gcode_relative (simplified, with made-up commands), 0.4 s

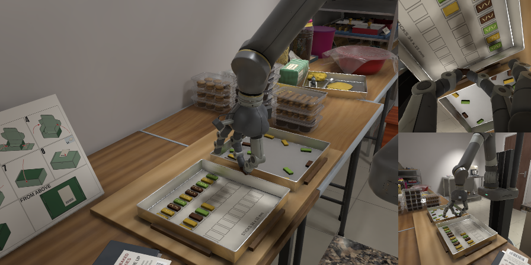R 462 179 101, 6 -3 -100, 94 -34 7, 8, tips 0 -17 175, 30 95 176, 0 14 177, -30 100 175. Camera -60 897 608, 63 -65 -43, -72 -69 -1

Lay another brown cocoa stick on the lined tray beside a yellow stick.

G91 G1 X14.0 Y88.3 Z-27.5 A-0.4 B-1.6 C23.5 S0.0
